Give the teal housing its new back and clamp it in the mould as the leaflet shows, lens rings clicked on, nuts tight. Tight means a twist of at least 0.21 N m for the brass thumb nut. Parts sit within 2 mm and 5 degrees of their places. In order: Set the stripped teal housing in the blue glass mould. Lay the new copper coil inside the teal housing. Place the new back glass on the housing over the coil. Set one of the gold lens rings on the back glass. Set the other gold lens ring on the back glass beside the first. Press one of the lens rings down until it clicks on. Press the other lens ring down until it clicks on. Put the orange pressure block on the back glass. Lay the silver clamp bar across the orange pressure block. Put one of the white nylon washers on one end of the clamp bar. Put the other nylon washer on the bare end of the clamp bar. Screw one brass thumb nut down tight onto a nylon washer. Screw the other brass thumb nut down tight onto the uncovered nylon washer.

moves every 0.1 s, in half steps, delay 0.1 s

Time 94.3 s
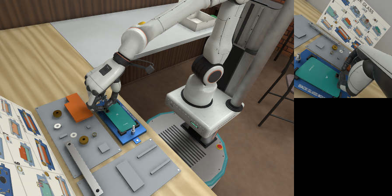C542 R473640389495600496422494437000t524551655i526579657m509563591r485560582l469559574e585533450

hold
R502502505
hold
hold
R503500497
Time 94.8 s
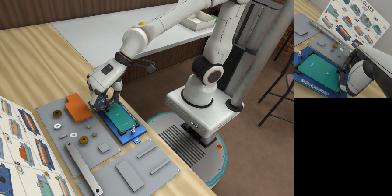C542 R474641392496600497422495437000t524551655i526579657m509563591r485560582l469559574e587533450

R506502496
R507506492
R507510492
R504510495
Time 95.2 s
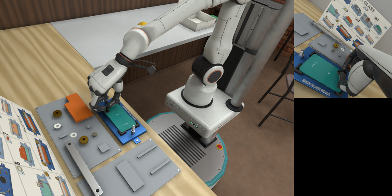C542 R475641391496600497422495437000t524551655i526579657m509563591r485560582l469559574e587533450

R503508499
hold
hold
Rt500503499i501497499
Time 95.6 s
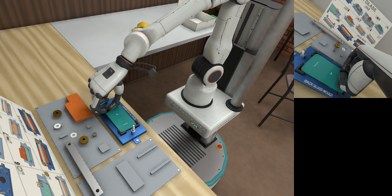C542 R476643390496600497422495437000t524551655i526579657m509563591r485560582l469559574e586533450

R500498500t500501500i500499500
Rt500499500i500501500
Rt500498500
R502496501t500497500i500503500
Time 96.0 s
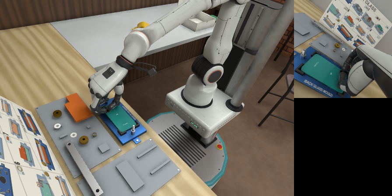C542 R476643390496600497422495437000t524551655i526580657m509563591r485560582l469559574e586533450

R502492501i499505500m500498504r500499503l501498503
R500484500t500499500m500499509l501497504
R499480502m500500509r501496505l501497505
R499486502t500501500m500500503r501497505l501498504
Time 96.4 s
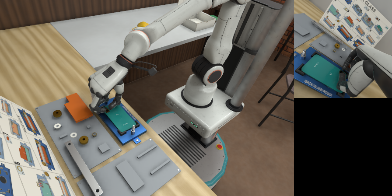C542 R476642390496600497422495437003t524548655i525584657m509562594r486559584l470557576e587533450

Rm500500503r500498505l500500502
Rm500500503l500500503
Rr500500503
R502498501500502500500t500497500i500502500m500500503r500501502l501500503
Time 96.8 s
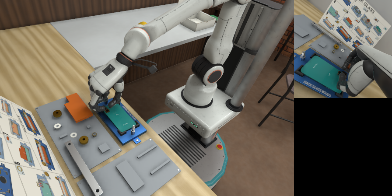C542 R476640390496600497422495437003t524549655i525585657m509561601r486555590l470555580e588533451

R501498496500506500500m499500503r500501502
R498496493500512500500l500501502
R498496489500520500500i500501499r500501501
R497494486500524500500l500500501
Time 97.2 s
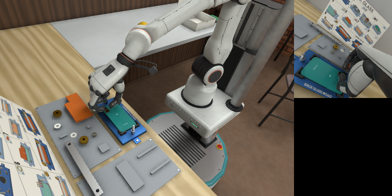C542 R476640389496600497419495441007t524546655i525587657m509561605r486556593l470555584e588533451

R498494484502524501500
R498494484502524501500
R500496483500526500500
R498496482500528500500
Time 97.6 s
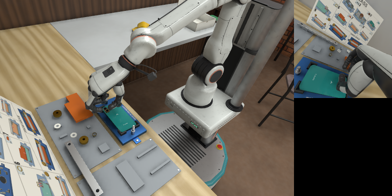C542 R475639386496600498410495457007t524546655i525588656m508561605r486557594l470555585e588533451

R496496481499530502500
R496496481499532502500
R496496481502534501500
R497498480502534501500
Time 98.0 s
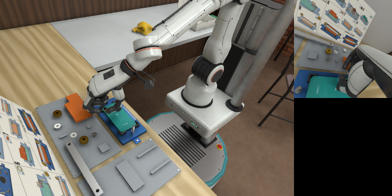C542 R475638383495600498403495475007t524546655i525588656m508561605r486557594l470555585e585533450

R495498479502532501500
R496500481500532500500
R496500481500532500500
R497500480502532501500
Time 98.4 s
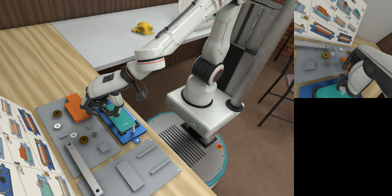C542 R474638378495600500400495503007t524546655i525588656m508561606r486557594l470555585e580533445

R497502480502532501500
R497504480500534500500
R496504481500532500500
R497504480501532498500
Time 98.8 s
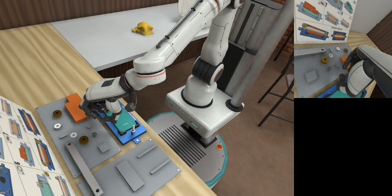C542 R473638374494600501403494525007t524546655i525588656m508561606r486557594l470555585e574535437

R497506480501532498500
R496508481500532500500
R496508483500530500500
R497506486501526498500
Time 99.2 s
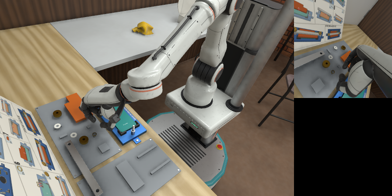C542 R472639369495600502414494551007t524546655i525588656m508561606r486557594l470555585e568538428

R498504489501520498500
R498502493500514500500
R500500496500508500500
R501500498500504500500
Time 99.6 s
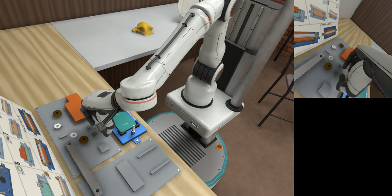C542 R471641366496600503423495564007t524546655i525588656m508561606r486557594l470555585e563541422

hold
hold
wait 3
R500498504
hold
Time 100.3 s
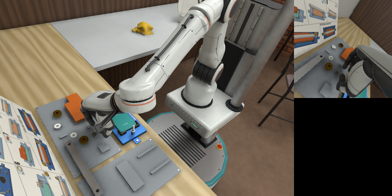C542 R471641365496600503425495566007t524546655i525588656m508561606r486557594l470555585e562541421

R501496503
hold
hold
R497506497
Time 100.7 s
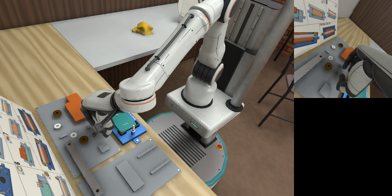C542 R471641366496600503425495566007t524546655i525588656m508561606r486557594l470555585e563541421

R493514491
R494520489
R497522492500502500500
R499518497
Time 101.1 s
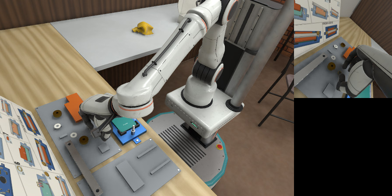C542 R470644364496600504425495566007t524546655i525588656m508561606r486557594l470555585e561543419

R499510502500500500500
R499502502
hold
hold
R501498503
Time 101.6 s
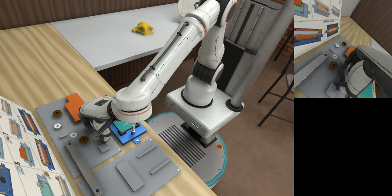C542 R470646363496600504425495566007t524546655i525588656m508561606r486557594l470555585e560544417

Rt500503499i500498500
Rt500505500i500495501
Rt500505500i500495500
Ri500495500
Rt500502500i501494500
Rt500503500
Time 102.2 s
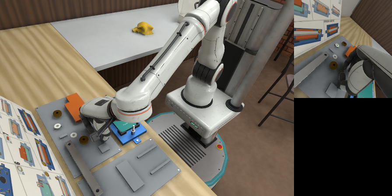C542 R470646363496600504425495566000t524551655i525584657m508561605r486557594l470555585e560544417

Rt500503500i501494500
Rt500500499i500498498m500501500l500500499
Rt500503498i500496497m500500497r500501497l500501497
Rt501503497m501500495r500500496l501501496
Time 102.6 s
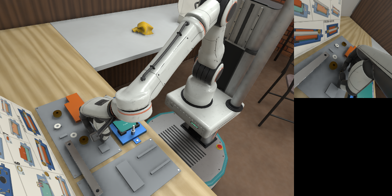C542 R470646363496600504425495566000t524552656i526580658m508561605r486557594l470555585e560543417

Rt501505498i501496498r500500496l501501496
Rm500500495r500500496l501501496
Rm500500495r500500496
Rr499501496l500501497
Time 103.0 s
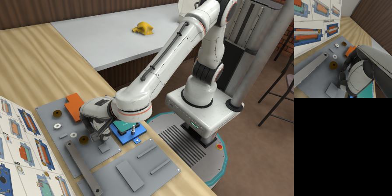C542 R470646363496600504425495566000t524551655i526580657m509561600r486557589l470557580e560544417

Rm500500496r499501496l500501497
hold
R501492503m500501497r500501497l500501497
R501484503
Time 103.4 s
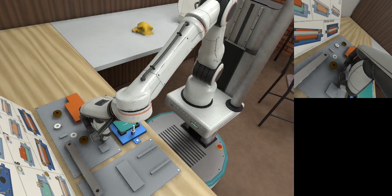C542 R470646363496600504425495566000t524551655i526580657m509562595r486558584l469558576e560544417

R502478505500494500500
R502480511500486500500t501504498m500501499r500502499
R502480518500480500500
R503478520500474500500
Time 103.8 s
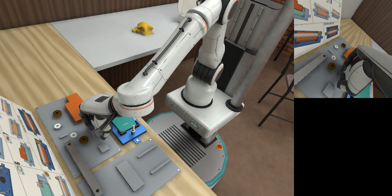C542 R470643364496600504423495564000t524551655i526580657m509563593r486559582l469559574e562542420

R505482526500470500500
R504488527498468499500
R504492527498466499500
R504492527499468502500
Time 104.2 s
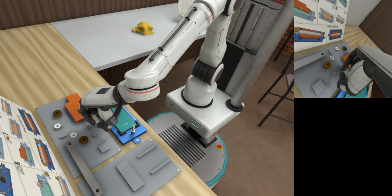C542 R471640369496600503410495544000t525551655i526580657m509563592r486560581l469559574e568537429

R504494527499468502500
R504496527500466500500
R504496527498468499500
R504496527497468501500
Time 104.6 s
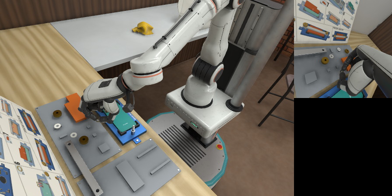C542 R471639374495600502402495519000t525551655i526580657m509563592r486560581l469559574e574535439

R504496527499466502500
R504498527500466500500
R504500527498468499500
R502500527498468499500
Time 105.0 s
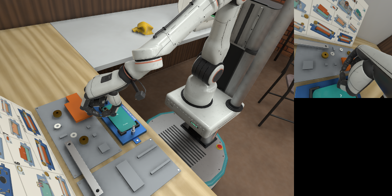C542 R472639380495600501400495494000t525551655i526580657m509563592r486560581l469559574e581533446

R502498527498468499500
R503498525498468499500
R504498523500472500500
R502500522500474500500
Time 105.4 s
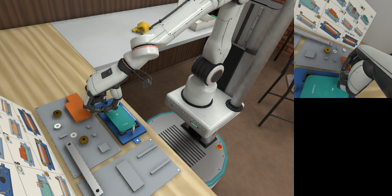C542 R473639384495600499404495473000t525551655i526580657m509563592r486560581l469559574e586533450

R501500520498476499500
R501502520498476499500
R504502519500476500500
R504504519500478500500
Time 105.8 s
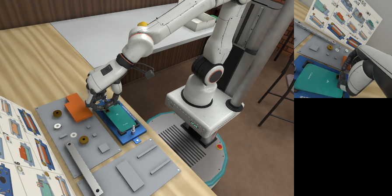C542 R473639389495600498412495452000t525551655i526580657m509563592r486560581l469559574e587533451

R502504516498482499500
R502506511498486499500
R501504509500488500500
hold
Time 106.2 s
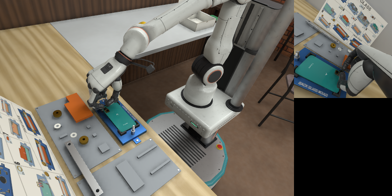C542 R474640392496600497420494440000t525551655i526580657m509563592r486560581l469559574e587533450

hold
hold
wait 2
R503500499
hold
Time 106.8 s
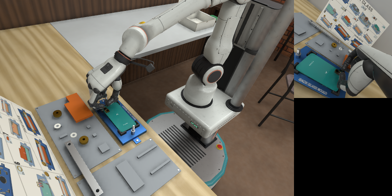C542 R473640393495600497422494438000t525551655i526580657m509563592r486560581l469559574e587533450

R500500500500498500500
hold
hold
R501502503
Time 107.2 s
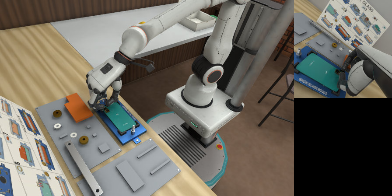C542 R473641393496600497422495437000t525551655i526580657m509563592r486560581l469559574e586533450

R499504502t501505498i500497499
R500508500
R500512500
R502510501
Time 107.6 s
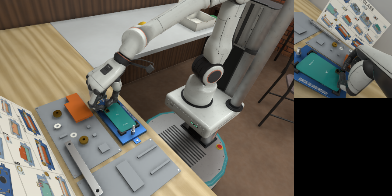C542 R473642393496600497422495437000t525552655i526580657m509563592r486560581l469559574e586533450

R500504500
hold
R501504503
hold
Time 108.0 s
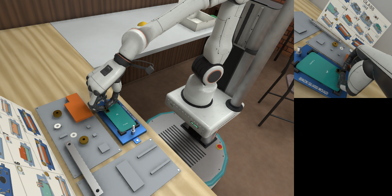C542 R473643393495600497422494437000t525551655i526580657m509563592r486560581l469559574e585533450

hold
R500502500t500503498
Rt500501500i500499500
Rt500499500i500501500
R502500501t500499500i500502500
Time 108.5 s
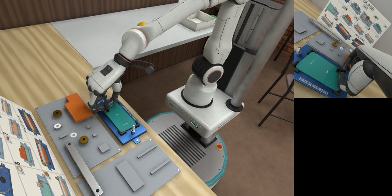C542 R473643393495600497422494437000t525551655i526580657m509563592r486560581l469559574e585533450

R502498501t500498500i499503500
R502492501t500497500i499504501
R499486502t500498500
R499480502i500502500m500498504r500498504l500499502
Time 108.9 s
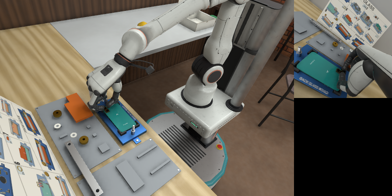C542 R474643393496600497422495437002t525550655i526582657m509563592r486560581l469559574e586533450

R500486500m500499508r500497505l500500504
Rm500499510r500496506l501498507
Rt500501500m500500508r500497505l500499505
Rm500499504r500500503
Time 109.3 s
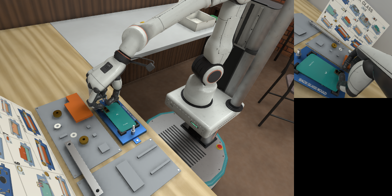C542 R473640393496600497422495437004t525548655i525585657m509562599r486557587l469558578e587533450

Rt500503500i500497500m499500503r500501506l501498504
R502504501497500503500t500505500i501495500
R504510501496500505500i501495500l501499503
R503508503497500503500t500504500i501494500m500501501
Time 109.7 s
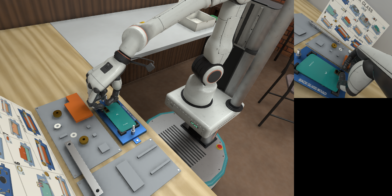C542 R473640393495600496422493437000t525551655i526583657m509561604r486557593l470555584e587533450

R501502503t500503500i500494500
R499506502t500504500i500494500
R500510500t500504499
R502514501t500500499i500499499
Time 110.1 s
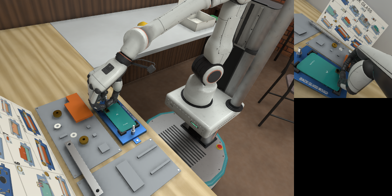C542 R474642393493600495422491437000t525556655i526576658m509562605r486557594l470555585e587533450

R502516501t500505497i501494497m500500499r500500498l500500499
R502522501t501511494i502488493m500500496r500500496l501500496
R502526501t503517491i504482490m500500495r500500496
R504526501t503517492m500500495r500500496l501501496
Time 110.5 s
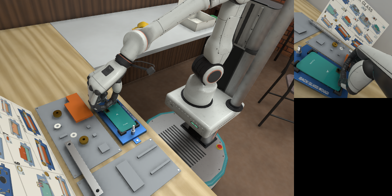C542 R473643393493600494422491437000t524557653i527574655m509562604r486557593l470555584e586533450

R502528501m500500495r500500496l501501496
R502528501i503485492m500500496r500500496
Rm500500496r500501496l500501497
Rm500500496r499501496l500501497
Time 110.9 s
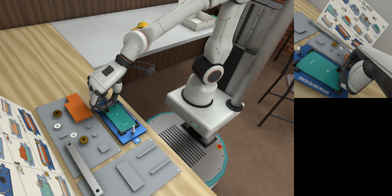C542 R473644393493600494422491438000t524557652i527572654m509562597r487557587l470556578e585533450

Rm500500496r499501496l500501497
R503526499m500500496r499501496l500501497
R502514501m500501496
R502502501r500502498l500501498
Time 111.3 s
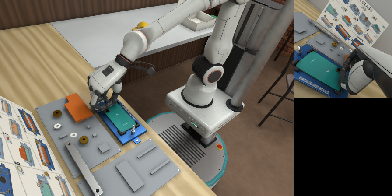C542 R473644393493600494422491438000t524557652i527572654m509562592r486558582l470558574e585533450

R502492501m500502498
R503486499r500502499l500501499
R509486488r499502499
R517494479
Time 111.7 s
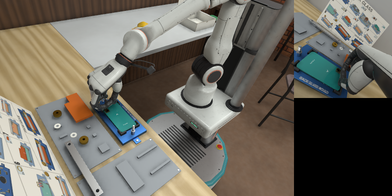C542 R474642393494600495422492437000t524558654i527572655m509564589r486559580l469559572e587533450

R515504482
R507510494
R500514500
R499514502t503514492i503487492m500500499r500502498l500500499
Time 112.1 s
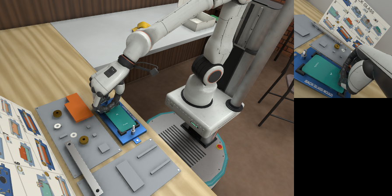C542 R476642390493600495422492437000t524558654i527572655m509564589r485561580l469560572e588533451

R501518503m500501498l500501498
R502524501t503517492i503485492m500500499l500500499
R502526501
R502528501m500499501r500500501l501499501
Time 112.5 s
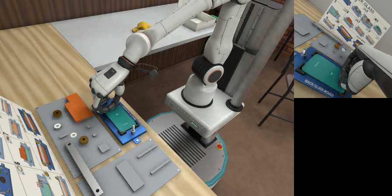C542 R476644390493600494422491438000t524557653i527572654m509565587r486562578l468560571e587533450

hold
Rm500500501r500499501
hold
hold
R502514501t502515494i502487494m500499502r500500501l501500501
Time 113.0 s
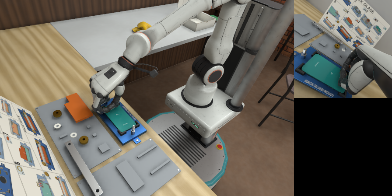C542 R476644390493600494422491438000t524557653i527572654m509564588r486561579l468559572e587533450

R502502501t501507497i500496498m500498507r500499502l501499502
R502492501t500498500i499505501m499498514r500498507l502496508
R500480500t500495501i498509502m499501511r500497508l501497511
R493462495503500499500m500500507l501498509
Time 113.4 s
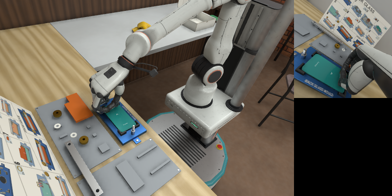C542 R476643390494600495422492437000t524557653i527574655m509562596r486560582l469557575e587533451

R487450490503500497500m500500503r500500503
R481448488504500495500m500500503r500500503l501500502
R477448487505500493500m500500503r500500503
R477454487507500492500m500500502r500500503l500500501
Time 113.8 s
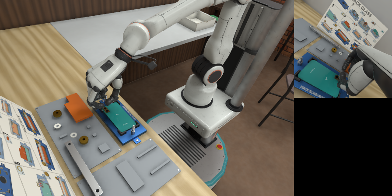C542 R474634388496600496422494437000t524553654i526581657m509562604r486558589l470555584e588533451

R482462491505500493500r500500503
R491478496r500499502
R496492499
hold
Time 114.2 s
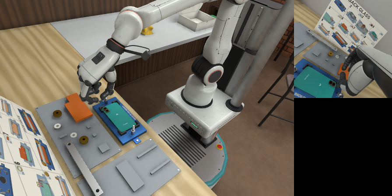C542 R470626386500600500422500437000t524553654i526582657m509562605r486558593l469555585e584533449

hold
hold
Rt500495506i499505506m499500506
Rt499477519i498526520m498502527
Rt499456523i501550522m497531559
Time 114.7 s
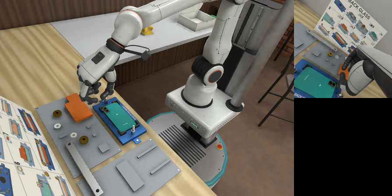C542 R470626386500600500422500437003t524549658i525585661m508561610r486557593l469555585e584533449

Rt499444514i504553512m499576563
Rt500460503i504535499m501573540
Rt498478497i507514497m503548510
Rt498490498i506507499m502522500
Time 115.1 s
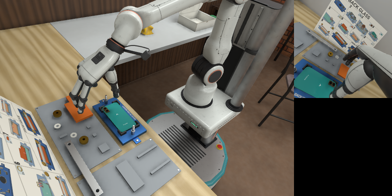C542 R470626386500600500422500437126t523491677i528644678m507634678r486557593l469555585e584533449

hold
Rm500507500
Rt500501500i500497501m500499500
R495498502t500506501i500490501m500492500
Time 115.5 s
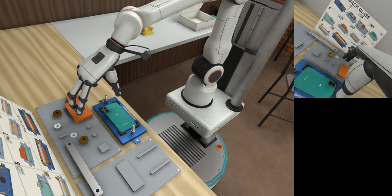C542 R470626386500600500422500437136t521484675i534648677m509648678r486557593l469555585e584533449

R487498506t500511501i500485501m500488500
R483500506t500515501i500488500m500488500
R481500505t500513500i500489500m500488500
R481498505t500512500i500489500m500488500
